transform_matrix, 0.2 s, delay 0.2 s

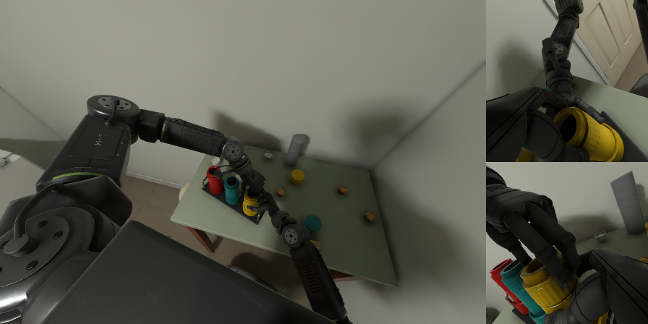R 391 106 91, -7 94 -34, 100 8 0, 51, tips 14 6 105, 20 70 105, 5 70 105, -8 36 47, -18 35 43. L 391 108 133, 1 1 -100, 22 98 2, 52, tips 14 -7 105, 20 -72 105, 5 -72 105, -8 -33 49, -18 -34 44. Base. Head 23 52. Camera 122 31 676, 57 24 -78, 39 -92 0
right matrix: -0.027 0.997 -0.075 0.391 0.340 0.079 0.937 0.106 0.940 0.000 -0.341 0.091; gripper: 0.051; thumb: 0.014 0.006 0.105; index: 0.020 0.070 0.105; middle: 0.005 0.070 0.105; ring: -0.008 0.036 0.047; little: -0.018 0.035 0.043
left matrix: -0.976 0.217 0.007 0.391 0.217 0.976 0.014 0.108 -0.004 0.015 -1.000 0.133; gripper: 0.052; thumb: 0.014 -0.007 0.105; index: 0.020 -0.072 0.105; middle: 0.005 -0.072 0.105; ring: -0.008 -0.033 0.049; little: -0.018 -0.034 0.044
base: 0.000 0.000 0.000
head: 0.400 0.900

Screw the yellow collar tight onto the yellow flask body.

right matrix: -0.026 0.997 -0.077 0.391 0.340 0.081 0.937 0.105 0.940 -0.001 -0.341 0.091; gripper: 0.037; thumb: 0.016 0.035 0.100; index: 0.019 0.056 0.103; middle: 0.005 0.057 0.102; ring: -0.008 0.035 0.047; little: -0.018 0.034 0.044
left matrix: -0.497 0.868 0.000 0.391 0.868 0.497 0.000 0.106 0.000 0.000 -1.000 0.133; gripper: 0.037; thumb: 0.013 -0.026 0.103; index: 0.019 -0.060 0.104; middle: 0.005 -0.061 0.104; ring: -0.009 -0.035 0.047; little: -0.018 -0.035 0.042
